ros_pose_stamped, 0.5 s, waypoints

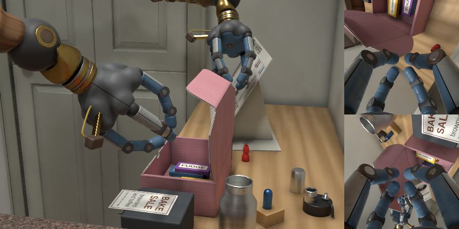R 727 -227 206, 58 51 -63, -67 74 -2, 19, tips 0 -20 179, 19 0 178, 0 19 178, -19 0 178. L 817 168 215, 18 -68 -71, -78 34 -52, 22, tips 0 21 179, 20 0 179, 0 -20 179, -20 0 179. Base. Camera 934 -1014 494, -22 93 -30, 97 23 0
right_pose: {position: {x: 0.7271, y: -0.2265, z: 0.2057}, orientation: {x: -0.331, y: 0.840, z: 0.145, w: 0.405}}
right_gripper: {position: 0.0194}
right_thumb: {thumb_x: 0.0000, thumb_y: -0.0198, thumb_z: 0.1785}
right_index: {index_x: 0.0193, index_y: -0.0001, index_z: 0.1779}
right_middle: {middle_x: -0.0001, middle_y: 0.0192, middle_z: 0.1778}
right_ring: {ring_x: -0.0188, ring_y: 0.0002, ring_z: 0.1779}
left_pose: {position: {x: 0.8170, y: 0.1681, z: 0.2154}, orientation: {x: 0.440, y: -0.813, z: 0.371, w: 0.091}}
left_gripper: {position: 0.0216}
left_thumb: {thumb_x: 0.0000, thumb_y: 0.0207, thumb_z: 0.1788}
left_index: {index_x: 0.0205, index_y: 0.0000, index_z: 0.1786}
left_middle: {middle_x: 0.0000, middle_y: -0.0205, middle_z: 0.1787}
left_ring: {ring_x: -0.0204, ring_y: 0.0000, ring_z: 0.1790}
base: {forward: 0.0000, left: 0.0000, turn_left: 0.000}

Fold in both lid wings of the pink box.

right_pose: {position: {x: 0.7783, y: -0.2680, z: 0.1821}, orientation: {x: -0.285, y: 0.878, z: 0.266, w: 0.276}}
right_gripper: {position: 0.0213}
right_thumb: {thumb_x: 0.0000, thumb_y: -0.0197, thumb_z: 0.1785}
right_index: {index_x: 0.0205, index_y: -0.0001, index_z: 0.1794}
right_middle: {middle_x: -0.0001, middle_y: 0.0212, middle_z: 0.1793}
right_ring: {ring_x: -0.0207, ring_y: 0.0002, ring_z: 0.1794}
left_pose: {position: {x: 0.8167, y: 0.1683, z: 0.2152}, orientation: {x: 0.439, y: -0.813, z: 0.372, w: 0.092}}
left_gripper: {position: 0.0220}
left_thumb: {thumb_x: 0.0000, thumb_y: 0.0210, thumb_z: 0.1792}
left_index: {index_x: 0.0209, index_y: 0.0000, index_z: 0.1788}
left_middle: {middle_x: 0.0000, middle_y: -0.0208, middle_z: 0.1789}
left_ring: {ring_x: -0.0207, ring_y: 0.0000, ring_z: 0.1791}
